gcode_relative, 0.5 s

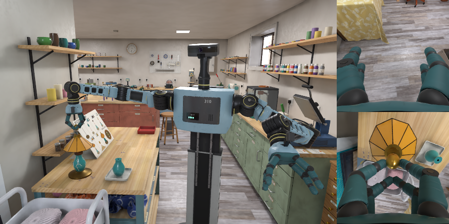R 288 -669 1095, 0 0 -100, -55 83 0, 19, tips 18 -18 131, 19 18 130, -19 6 127, -19 -6 127. L 599 346 1110, 81 14 -57, 17 -98 0, 112, tips 19 66 131, 19 -66 131, -19 -66 131, -19 66 131. Base. Camera 1242 193 1441, -93 -31 -21, -32 95 1

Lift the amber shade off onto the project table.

T1 G91 G1 X-0.4 Y0.5 Z15.2 A0.0 B0.0 C0.0 S4.3
